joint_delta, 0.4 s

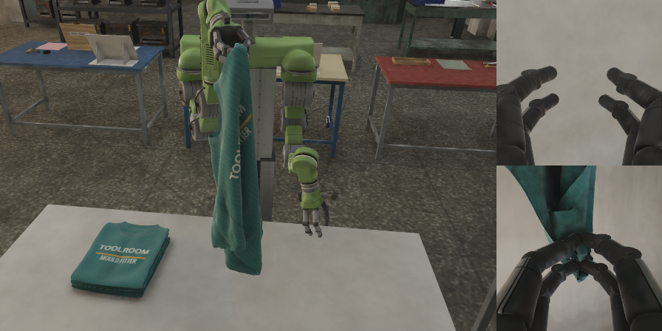R joints -19 59 71 45 135 122 49, 616 -23 875, 93 28 -24, -28 96 1, 0, tips 18 -1 147, 18 7 148, -18 8 147, -18 -7 147. L joints 0 -24 69 79 107 145 -91, 480 259 242, 19 24 -95, 89 -45 7, 56, tips 18 39 146, 18 -33 146, -18 -33 146, -18 33 146. Torso joints 804. Base. Camera 1604 5 1160, -86 0 -51, 0 100 1

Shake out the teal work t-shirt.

R462520472476396460540500t500534473i500451457m500453459r500548459 L449456540547477451426509t500502500i500493500m500493500r500507500
